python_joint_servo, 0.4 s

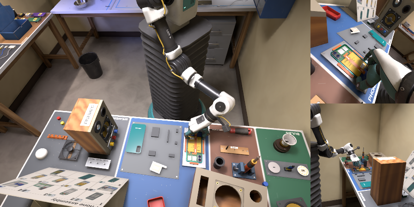R joints 23 -3 64 -38 -102 126, 449 -324 33, 12 -10 -99, -57 -82 2, 40, tips 14 10 112, 15 86 115, 6 44 74, -10 41 66, -21 39 60. Torso joints 399. Base. Camera 650 -675 867, -49 33 -81, 66 75 -9
arm.servo_j([0.410, -0.049, 1.113, -0.672, -1.786, 2.204])
arm.gripper.move(0.040)
arm.move_thumb(0.014, 0.010, 0.112)
arm.move_index(0.015, 0.086, 0.115)
arm.move_middle(0.006, 0.044, 0.074)
arm.move_ring(-0.010, 0.041, 0.066)
arm.move_little(-0.021, 0.039, 0.060)
torso.move(0.399)
base.move(0.000, 0.000, 0.000)

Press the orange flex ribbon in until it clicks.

arm.servo_j([0.199, -0.007, 1.413, -0.653, -1.452, 1.706])
arm.gripper.move(0.038)
arm.move_thumb(0.015, 0.010, 0.113)
arm.move_index(0.015, 0.083, 0.113)
arm.move_ring(-0.010, 0.040, 0.066)
